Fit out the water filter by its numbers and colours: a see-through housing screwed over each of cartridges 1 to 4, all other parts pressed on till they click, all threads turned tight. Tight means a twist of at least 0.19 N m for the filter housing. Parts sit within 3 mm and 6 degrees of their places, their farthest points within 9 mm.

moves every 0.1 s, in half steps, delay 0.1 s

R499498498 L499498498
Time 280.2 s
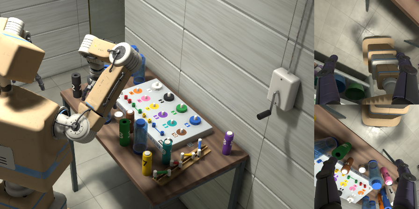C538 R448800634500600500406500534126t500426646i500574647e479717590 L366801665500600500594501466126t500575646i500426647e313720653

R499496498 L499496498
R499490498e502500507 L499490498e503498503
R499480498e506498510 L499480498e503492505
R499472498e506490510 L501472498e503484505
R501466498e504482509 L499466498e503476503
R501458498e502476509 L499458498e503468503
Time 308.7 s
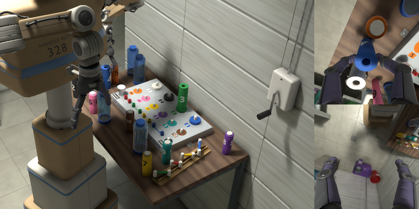C538 R459719516500600500560500580126t500426646i500574647e410644496 L445827738500600500593500464037t500526645i500473646e479719720

L501460496501498498500t500479493i500531489
L508434488500486500500t500480493i500530489
L515416477500474500500t500481494i500529490
L530412456500466500500t500482494i500528490
L543422439500464500500i500527491
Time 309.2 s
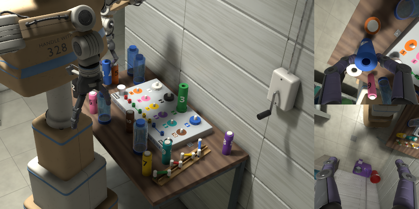C538 R459719516500600500560500580126t500426646i500574647e410644496 L447815736500600500596500473037t500526645i500472646e486710722

L554438423498464499500
L560456417498464499500
L563472412498464499500
L566482410498466499500
L568490409498466499500
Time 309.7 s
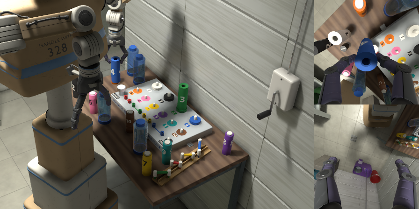C538 R459719516500600500560500580126t500426646i500574647e410644496 L461802717500600501600500504037t500527645i500472646e498691721

L572494410498464499500
L575496415498464499500
L578496420500466500500
L583496425500466500500
L585496432500466500500
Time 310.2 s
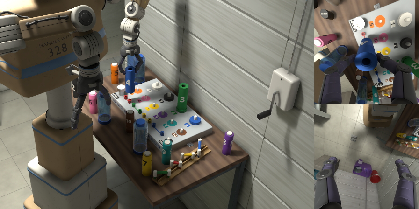C538 R459719516500600500560500580126t500426646i500574647e409644496 L480801694500600500594500535037t500527645i500472646e503682719

L589496439500464500500
L594496445502464501500
L596494452502464501500
L599494456502464501500
L604496460500464500500
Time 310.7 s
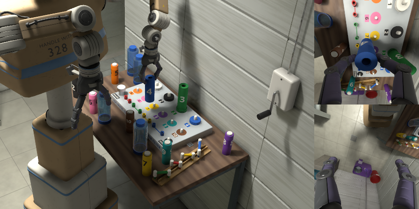C538 R459719516500600500560500580126t500426646i500574647e409644496 L505800678500600500579500561037t500527645i500472646e506688716

L603498464500464500500
L604498468500466500500e529540462
L605498471502466501500
L609500472502466499500t500483495
L607506471501464498500
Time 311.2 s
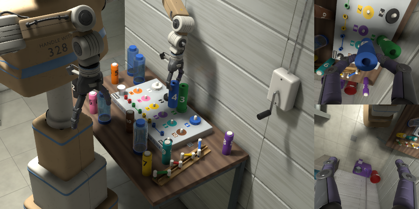C538 R459719516500600500560500580126t500426646i500574647e409644496 L533800669499600500556501583037t500527645i500472646e512698708

L596510474501464498500
L579514478501466498500i500525492
L552520485501470498500t500483495i500524492
L529520493501476498500t500484495
L511512499i500523493
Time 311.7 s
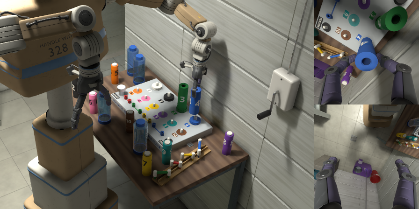C538 R459719516500600500560500580126t500426646i500574647e409644496 L555804662499600499529501596038t500527646i500472646e519708693

Lt500485496
hold
L496498501501500498500
Li500522493
Lt500486496i500520494
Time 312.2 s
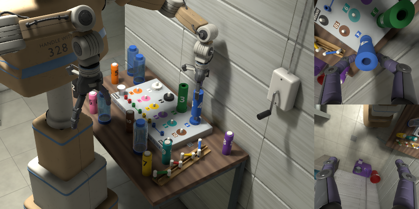C538 R459719516500600500560500580126t500426646i500574647e409644496 L557806662500600500524500597038t500527646i500472646e520709691

Lt500483495i500525492
L496504501t500472489i500539482
L498516501t500466484i500547474
L498526499
L498528499t500467485i500546475
L496526499t500468486i500546477
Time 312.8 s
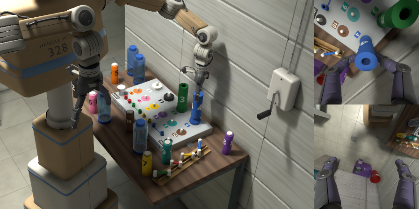C538 R459719516500600500560500580126t500426646i500574647e409644496 L557810662500600500524500597036t500526645i500472646e519711689

L494526500i500546476
L493528502502500501500t500467485i500547475
L495528503
L497522503
L495520503
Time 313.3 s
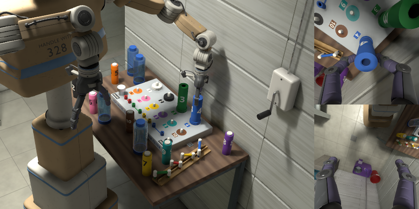C538 R459719515500600500560500580126t500426646i500574647e410644496 L557814662500600500523500597036t500525645i500472645e520714686

Lt500465482i500551471
Lt500463481i500552469
Li500553469
Lt500462480i500555467
Lt500470486i500545478
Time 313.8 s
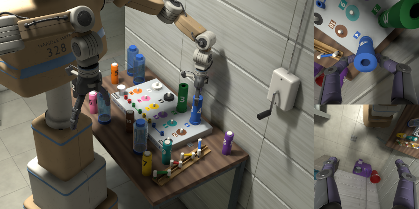C538 R458719515500600500560500580126t500426646i500574647e410644496 L557815662500600500523500597036t500525644i500472645e519714686

L497508503t500489497i500518496
L497500503t500501500i500500501
L497496503t500503500i500498500
L495492503t500505500i500496500
L491474502t500519501i500484500
L486454498500498500500t500523501i500476500
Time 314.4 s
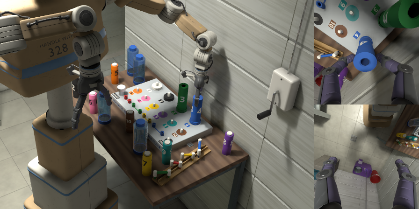C538 R459719516500600500560500580126t500426646i500574647e409644496 L557814662499600500523500597046t500530645i500467646e519714686

L466436489500486500500i500483500
L443430482500472500500t500508500i500493500
L416446475500464500500
L397470468500462500500i500501500
L390492462499462502500
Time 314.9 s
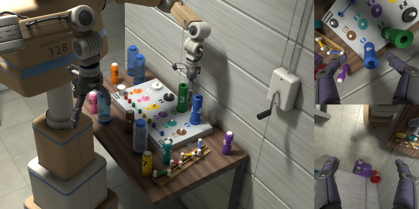C538 R459719516500600500560500580126t500426646i500574647e409644496 L545800659501600500504500600085t500551646i500449646e517707697

L389502457499462502500
L394508448499464502500
L396510441499464502500e505534466
L405510431499464502500e517532445
L411508424500462500500e524532426
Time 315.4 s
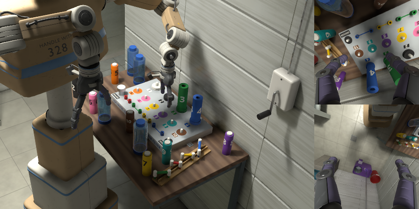C538 R459719516500600500560500580126t500426646i500574647e409644496 L518802646500600500472500596085t500551646i500449646e515712697

L415508415500462500500e528534404
L420510412500462500500e526530389
L431510419500462500500e520522389
L442510432500462500500e513514400
L455512451499468502500e506508423
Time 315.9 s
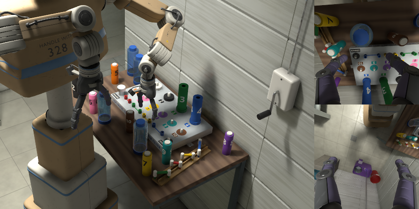C538 R459719515500600500560500580126t500426646i500574647e409644496 L498805625500600500442500582085t500551646i500449646e520719673

L473510470499476502500e503502451
L485506486500486500500e501500475
hold
hold
hold
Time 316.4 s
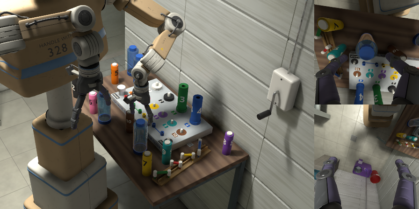C538 R459719516500600500560500580126t500426646i500574647e409644496 L493807619500600500431500572085t500551646i500449646e521721661

hold
hold
hold
L499498504
hold
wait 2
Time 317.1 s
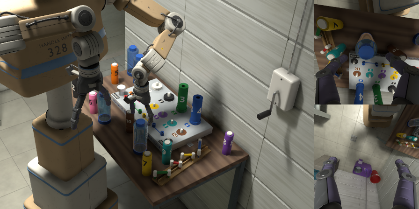C538 R459719516500600500560500580126t500426646i500574647e409644496 L494807620500600500431500572085t500551646i500449646e521721662

L496522499t500488500i500513500
L494548498
L496556499i500513500
L498548501t500496500i500505500
L498528501t500497500i500500501
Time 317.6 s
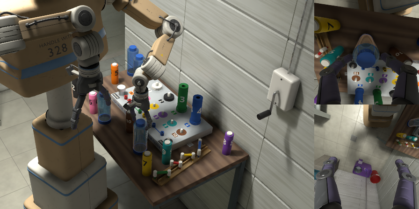C538 R459719515500600500560500580126t500426646i500574647e409644496 L493816620500600500431500572061t500539646i500462646e519724662

L498512501t500496500i500499500
Lt500491499i500516498
Lt500481496i500532492
Lt500474492i500543485
L498496501i500540486
